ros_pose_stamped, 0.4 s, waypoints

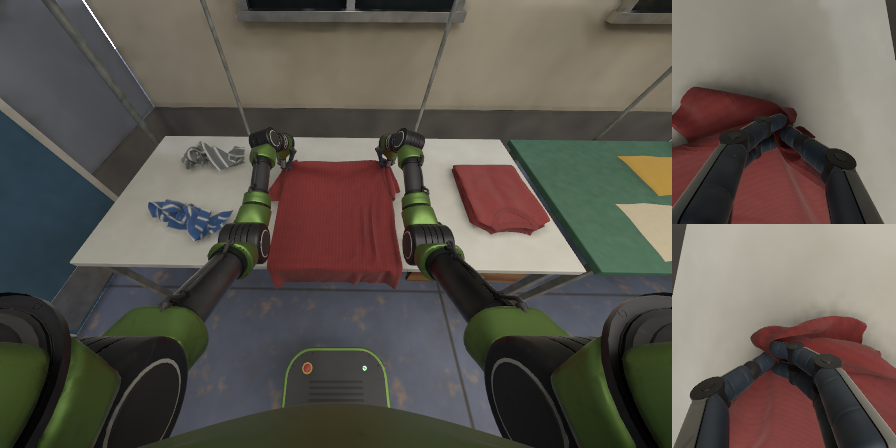R 851 -201 876, 32 -4 -95, -81 -53 -25, 0, tips 0 -18 142, 12 -7 142, -12 -7 143. L 853 196 876, 32 5 -95, 81 -53 25, 0, tips 0 4 144, 12 -6 149, -12 -11 144. Base. Head 0 55. Camera 108 0 1503, 57 0 -82, 0 -100 0
right_pose: {position: {x: 0.8511, y: -0.2009, z: 0.8758}, orientation: {x: -0.860, y: 0.483, z: -0.153, w: 0.060}}
right_gripper: {position: 0.0000}
right_thumb: {thumb_x: 0.0000, thumb_y: -0.0176, thumb_z: 0.1417}
right_index: {index_x: 0.0115, index_y: -0.0066, index_z: 0.1425}
right_middle: {middle_x: -0.0115, middle_y: -0.0073, middle_z: 0.1426}
left_pose: {position: {x: 0.8529, y: 0.1964, z: 0.8764}, orientation: {x: 0.861, y: 0.483, z: 0.152, w: 0.058}}
left_gripper: {position: 0.0000}
left_thumb: {thumb_x: 0.0000, thumb_y: 0.0041, thumb_z: 0.1438}
left_index: {index_x: 0.0115, index_y: -0.0058, index_z: 0.1489}
left_middle: {middle_x: -0.0115, middle_y: -0.0113, middle_z: 0.1438}
base: {forward: 0.0000, left: 0.0000, turn_left: 0.000}
head: {pan: 0.000, tilt: 0.960}

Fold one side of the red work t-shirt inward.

right_pose: {position: {x: 0.8504, y: -0.2010, z: 0.8766}, orientation: {x: -0.859, y: 0.483, z: -0.157, w: 0.062}}
right_thumb: {thumb_x: 0.0000, thumb_y: 0.0043, thumb_z: 0.1305}
right_index: {index_x: 0.0115, index_y: -0.0224, index_z: 0.1323}
right_middle: {middle_x: -0.0115, middle_y: -0.0242, middle_z: 0.1314}
left_pose: {position: {x: 0.8521, y: 0.1965, z: 0.8773}, orientation: {x: 0.862, y: 0.479, z: 0.156, w: 0.060}}
left_thumb: {thumb_x: 0.0000, thumb_y: -0.0078, thumb_z: 0.1383}
left_index: {index_x: 0.0115, index_y: 0.0119, index_z: 0.1404}
left_middle: {middle_x: -0.0115, middle_y: -0.0087, middle_z: 0.1430}
base: {forward: 0.0091, left: 0.0000, turn_left: 0.000}
head: {pan: -0.001, tilt: 0.957}
